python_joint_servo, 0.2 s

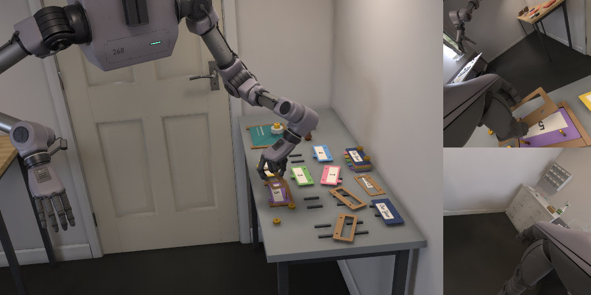R joints -49 58 135 5 -47 54, 304 -370 1028, 0 0 -100, 100 0 0, 96, tips 15 -12 123, 26 105 124, 5 106 125, -16 106 122, -40 102 103. L joints -6 27 98 64 -99 -99, 307 324 890, -1 -1 -100, 28 96 -2, 41, tips 14 -19 124, 23 -74 125, 5 -76 125, -12 -42 56, -28 -40 51. Torso joints 707. Base. Camera 1443 -520 1709, -78 44 -45, 53 84 -8
right.servo_j([-0.851, 1.006, 2.350, 0.086, -0.822, 0.946])
right.gripper.move(0.096)
right.move_thumb(0.015, -0.012, 0.123)
right.move_index(0.026, 0.105, 0.124)
right.move_middle(0.005, 0.106, 0.125)
right.move_ring(-0.016, 0.106, 0.122)
right.move_little(-0.040, 0.102, 0.103)
left.servo_j([-0.103, 0.472, 1.712, 1.121, -1.728, -1.726])
left.gripper.move(0.041)
left.move_thumb(0.014, -0.019, 0.124)
left.move_index(0.023, -0.074, 0.125)
left.move_middle(0.005, -0.076, 0.125)
left.move_ring(-0.012, -0.042, 0.056)
left.move_little(-0.028, -0.040, 0.051)
torso.move(0.707)
base.move(0.000, 0.000, 0.000)

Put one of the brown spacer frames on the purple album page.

right.servo_j([-0.848, 1.002, 2.351, 0.088, -0.823, 0.940])
left.servo_j([-0.096, 0.418, 1.731, 1.034, -1.850, -1.859])
left.gripper.move(0.027)
left.move_thumb(0.016, -0.035, 0.121)
left.move_index(0.023, -0.069, 0.124)
left.move_middle(0.005, -0.068, 0.123)
left.move_little(-0.027, -0.039, 0.052)
